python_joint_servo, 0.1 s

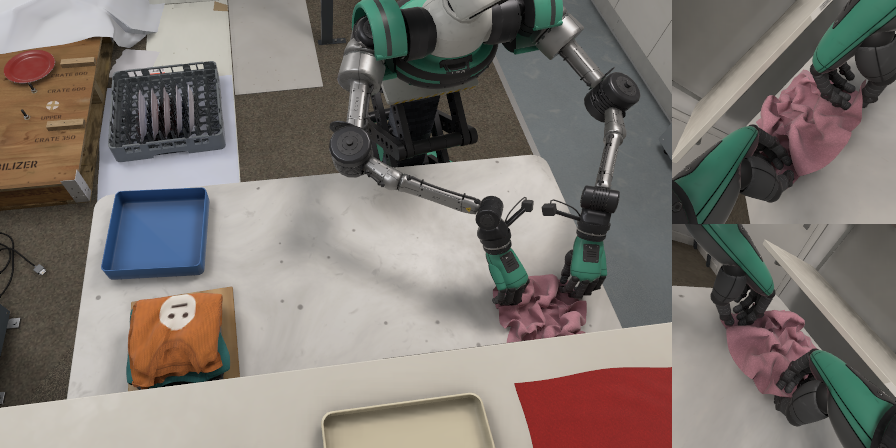R joints 88 31 -76 82 50 -60 40, 683 -72 13, 2 1 -100, 96 26 3, 6, tips 16 40 122, 21 59 124, 4 63 124, -12 59 122, -28 61 110. L joints 88 26 -73 71 56 -57 24, 711 73 14, 2 0 -100, -93 37 -2, 7, tips 16 -39 123, 21 -60 124, 4 -62 124, -12 -59 122, -27 -61 109. Torso joints 125. Base. Camera 1049 -610 1093, -51 17 -85, 29 96 2
right.servo_j([1.527, 0.535, -1.324, 1.430, 0.869, -1.049, 0.697])
right.gripper.move(0.006)
right.move_thumb(0.016, 0.040, 0.122)
right.move_index(0.021, 0.059, 0.124)
right.move_middle(0.004, 0.063, 0.124)
right.move_ring(-0.012, 0.059, 0.122)
right.move_little(-0.028, 0.061, 0.110)
left.servo_j([1.532, 0.462, -1.279, 1.247, 0.981, -0.987, 0.427])
left.gripper.move(0.007)
left.move_thumb(0.016, -0.039, 0.123)
left.move_index(0.021, -0.060, 0.124)
left.move_middle(0.004, -0.062, 0.124)
left.move_ring(-0.012, -0.059, 0.122)
left.move_little(-0.027, -0.061, 0.109)
torso.move(0.125)
base.move(0.000, 0.000, 0.000)

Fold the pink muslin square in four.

right.servo_j([1.527, 0.529, -1.326, 1.417, 0.872, -1.047, 0.690])
right.gripper.move(0.000)
right.move_thumb(0.018, 0.057, 0.115)
right.move_index(0.020, 0.050, 0.121)
right.move_middle(0.004, 0.058, 0.123)
right.move_ring(-0.012, 0.057, 0.122)
right.move_little(-0.028, 0.060, 0.110)
left.servo_j([1.531, 0.458, -1.280, 1.238, 0.983, -0.986, 0.423])
left.gripper.move(0.000)
left.move_thumb(0.018, -0.054, 0.118)
left.move_index(0.021, -0.052, 0.122)
left.move_middle(0.004, -0.058, 0.123)
left.move_ring(-0.012, -0.057, 0.122)
left.move_little(-0.027, -0.059, 0.109)
